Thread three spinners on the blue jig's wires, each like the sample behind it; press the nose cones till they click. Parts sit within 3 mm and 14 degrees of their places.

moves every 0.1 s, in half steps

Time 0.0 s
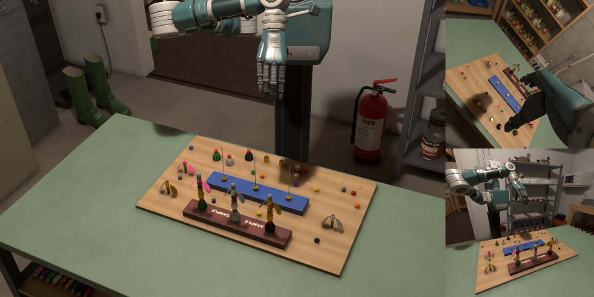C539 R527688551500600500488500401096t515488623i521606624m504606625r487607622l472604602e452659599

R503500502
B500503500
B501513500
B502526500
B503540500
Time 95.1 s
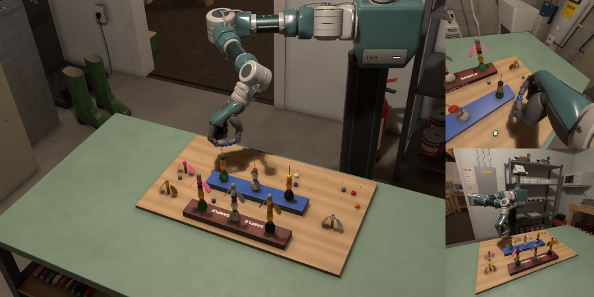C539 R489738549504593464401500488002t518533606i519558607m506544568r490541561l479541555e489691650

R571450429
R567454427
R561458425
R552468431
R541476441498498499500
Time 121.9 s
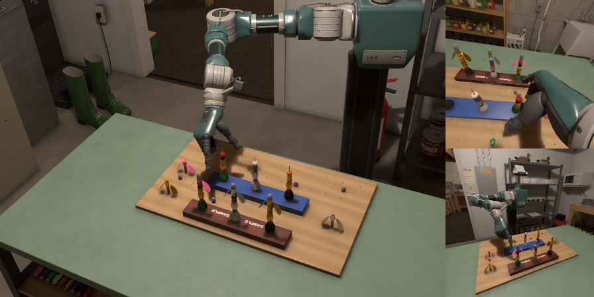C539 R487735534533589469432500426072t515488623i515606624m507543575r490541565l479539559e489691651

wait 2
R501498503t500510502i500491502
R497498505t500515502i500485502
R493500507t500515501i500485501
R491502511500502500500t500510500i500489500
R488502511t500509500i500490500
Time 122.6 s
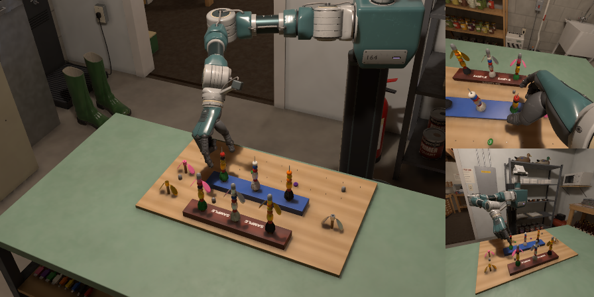C539 R485735535533589469432500426048t515503625i515590626m507543575r490541565l479539559e489692652

R485504512500504500500t500511500i500489500
R482506512t500511500i500489500
R481510514500504500500t500509500i500489500
R477510516500504500500t500509500i500495500
R476510518500504500500t500509500i500494500
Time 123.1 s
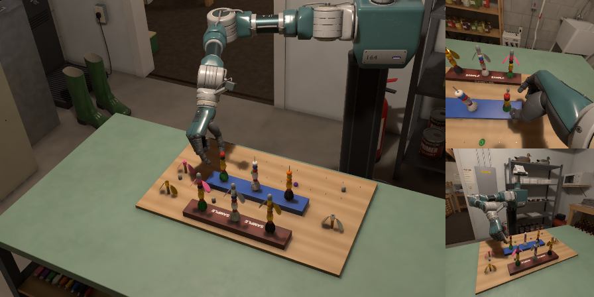C539 R480737538533589468430500429024t515519625i515573626m507543575r490541565l479539559e490693655

R472510520500506500500t500501499i500495499m500500499
R470512521500506500500t501505498i501489498m500500497r500500498l500500498
R469512522499506502500t500501500i500499500m500501500r500500501l500500501e504512512
R469512522499506502500t500506500i500497500m500501500r500499500l501500500e505514515
R469512522500506500500t500499501i499503501m500500502r500500502l501500501e502510511
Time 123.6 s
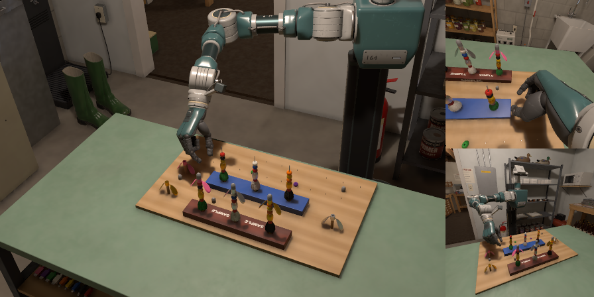C539 R471740543531589466426500432015t515525624i516567625m507544573r490540565l479539559e490695659

R470512521500506500500t500501500e502504508
R471514519t500499500e503508509
R471514519500506500500i500501500e501506506
R475510517
R477510516502504501500
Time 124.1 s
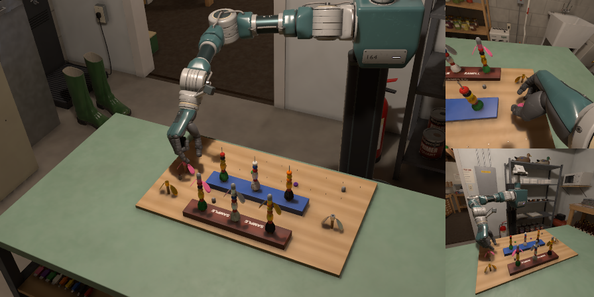C539 R463744548530589465423500436015t515525624i515568625m507543575r490541566l479539560e491696661

R480508516501504503500
R481508514499504502500
R484506513500504500500
R488504511
R489504509500502500500
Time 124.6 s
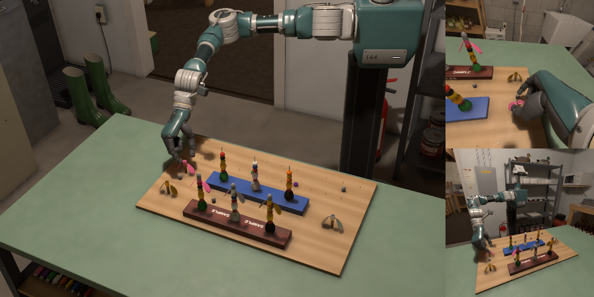C539 R458746551528589465422500438015t515525624i515568625m507543575r490541566l479539560e491697662

R492504509
R496504507500502500500
R498504503
hold
hold
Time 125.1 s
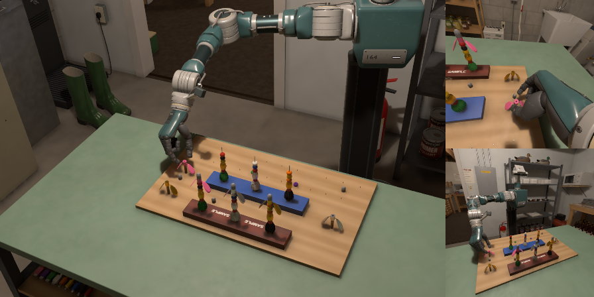C539 R456748551528589464421500439015t515525624i515568625m507543575r490541566l479539560e491697662

hold
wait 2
R503508502t500505500i500495500
R503518502
R502520504t500505500i500495500
R502512501t500504500i501494500
